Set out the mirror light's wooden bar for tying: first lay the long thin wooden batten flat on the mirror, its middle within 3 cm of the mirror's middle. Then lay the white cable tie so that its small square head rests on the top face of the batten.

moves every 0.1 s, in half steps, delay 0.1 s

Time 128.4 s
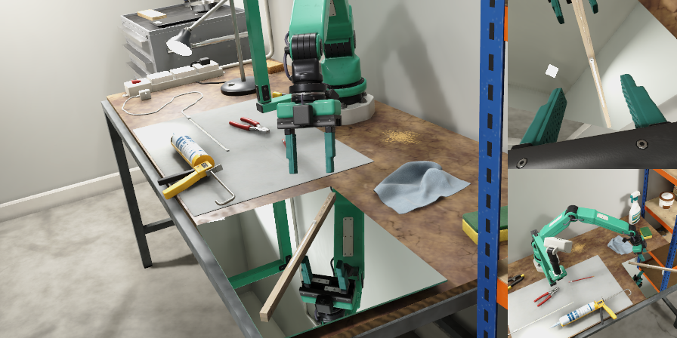C524 R517617500493593463594494466061

hold
hold
hold
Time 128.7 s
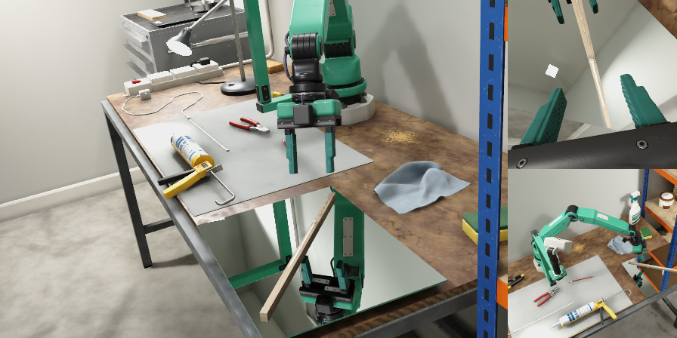C524 R517617500493593463594494466061

done
